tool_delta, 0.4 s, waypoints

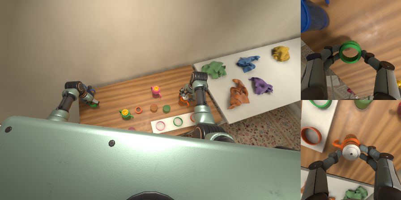R 261 757 377, -1 100 1, -68 -2 73, 41, tips 0 -30 145, 12 29 146, -12 29 146. L -428 802 345, 1 100 0, 97 -1 -25, 48, tips 0 32 145, 12 -33 147, -12 -32 146. Base. Camera 874, 0 91 42, 100 0 0

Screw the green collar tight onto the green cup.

R500493466499499501510t500495500i500505500m500505500 L501555404499497458485t500478494i500519496m500517496 B500500500
